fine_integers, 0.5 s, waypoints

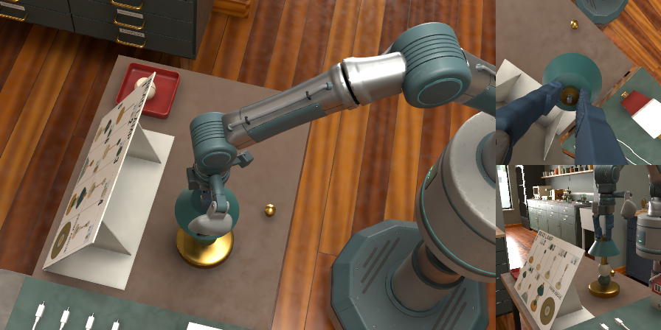R 504 488 1008, -1 0 -100, -72 69 1, 27. Base. Camera 187 976 2241, 22 -43 -88, -81 -58 8
50446,48818,100814,12338,-28798,-43,2713,0,0,0

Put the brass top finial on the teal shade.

50406,48875,101099,12343,-28805,-46,4822,0,-5,0
